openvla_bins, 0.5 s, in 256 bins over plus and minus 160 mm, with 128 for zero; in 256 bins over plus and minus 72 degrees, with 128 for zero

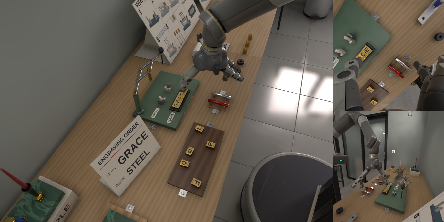R 145 -109 914, 2 49 87, 97 -24 11, 143, tips 0 -85 177, 30 124 157, 0 81 178, -30 125 157. Camera 1597, -6 -62 -78

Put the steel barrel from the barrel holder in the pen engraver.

155 130 125 134 100 101 183 128 136 128 128 128 128 128 114 128 128 128 128
